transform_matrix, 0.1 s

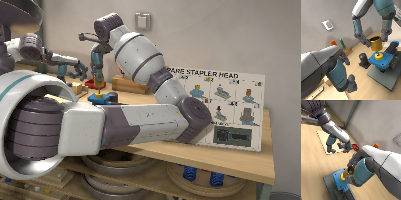R 662 63 201, 0 0 -100, 69 72 0, 32, tips 22 31 153, 34 82 156, 9 83 155. L 677 198 133, 22 -22 -95, -93 25 -27, 25, tips 24 -27 133, 25 -89 135, 9 -54 93. Base. Camera -325 -712 594, 82 44 -37, 49 -87 6
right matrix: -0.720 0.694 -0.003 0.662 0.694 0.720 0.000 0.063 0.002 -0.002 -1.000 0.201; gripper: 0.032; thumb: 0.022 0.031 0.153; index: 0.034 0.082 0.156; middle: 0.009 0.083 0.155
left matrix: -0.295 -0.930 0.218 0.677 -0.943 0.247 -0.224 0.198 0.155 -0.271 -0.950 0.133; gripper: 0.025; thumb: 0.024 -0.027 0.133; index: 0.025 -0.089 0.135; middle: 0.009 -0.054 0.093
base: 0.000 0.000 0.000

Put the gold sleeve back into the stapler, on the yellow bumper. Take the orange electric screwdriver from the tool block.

right matrix: -0.721 0.693 -0.003 0.662 0.693 0.721 0.000 0.063 0.002 -0.002 -1.000 0.192; gripper: 0.017; thumb: 0.024 0.050 0.148; index: 0.032 0.071 0.153; middle: 0.009 0.075 0.152
left thumb: 0.024 -0.026 0.133; index: 0.024 -0.089 0.135
